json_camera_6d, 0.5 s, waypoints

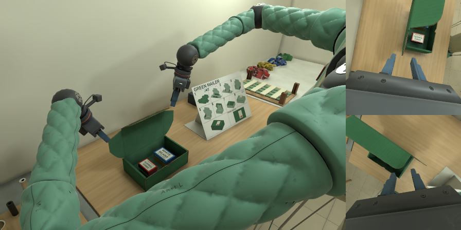R 2 -60 997, -27 86 44, 0 -45 89, 40. L -267 80 866, 30 57 76, 69 42 -59, 40. Base. Camera 770, 2 -85 -53
{"right": {"position": [0.002, -0.060, 0.997], "rotation": [-0.962, -0.243, -0.124, 0.000, -0.454, 0.891], "gripper": 0.040}, "left": {"position": [-0.267, 0.080, 0.866], "rotation": [0.654, -0.708, 0.267, 0.692, 0.418, -0.588], "gripper": 0.040}, "base": [0.000, 0.000, 0.000]}

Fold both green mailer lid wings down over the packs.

{"right": {"position": [0.020, -0.083, 1.066], "rotation": [-0.736, -0.116, -0.667, -0.563, -0.442, 0.698], "gripper": 0.040}, "left": {"position": [-0.267, 0.080, 0.866], "rotation": [0.654, -0.708, 0.267, 0.692, 0.418, -0.588], "gripper": 0.040}, "base": [0.000, 0.000, 0.000]}
